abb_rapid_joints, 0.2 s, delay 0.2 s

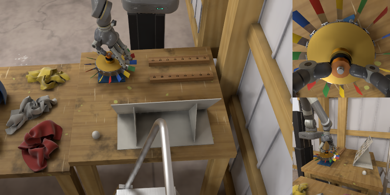R joints 67 29 48 134 -50 39 -67, 401 -144 122, -2 0 -100, 34 94 0, 27, tips 0 -28 157, 30 98 175, 0 23 159, -30 98 175. Torso joints 860. Base. Camera 1544 160 1217, -63 -7 -77, -8 100 -3
MoveAbsJ [66.7,28.5,48.4,134.3,-50.5,39.0,-66.8], vmax, fine, tool0;
g_MoveTo 27.4;
Set_thumb [0.0,-27.8,156.9];
Set_index [30.3,98.1,175.4];
Set_middle [0.0,23.0,159.3];
Set_ring [-30.3,98.4,175.3];
Set_torso [860.4];
Set_base [0.0,0.0,0.0];

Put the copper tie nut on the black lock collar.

MoveAbsJ [58.6,25.0,38.0,134.2,-38.8,34.8,-24.5], vmax, fine, tool0;
g_MoveTo 12.5;
Set_thumb [0.0,-22.1,155.1];
Set_index [30.3,98.0,175.5];
Set_middle [0.0,13.8,156.2];
Set_ring [-30.3,98.3,175.3];
Set_base [0.2,0.0,0.0];
